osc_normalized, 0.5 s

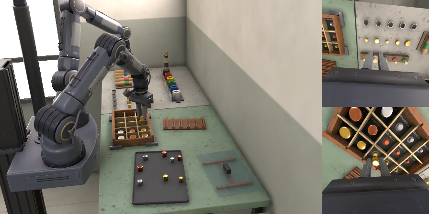R 381 206 76, 0 0 -100, -71 71 0, 21. L 324 518 185, 0 0 -100, 0 100 0, 14. Base. Camera 291 -1314 840, 11 90 -43, 99 -13 -3

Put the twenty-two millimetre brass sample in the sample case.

[-0.003, 0.005, -0.101, 0.000, 0.000, 0.000, 1.00, 0.000, -0.002, 0.001, 0.000, 0.000, 0.000, 0.74, 0.000, 0.000, 0.000]
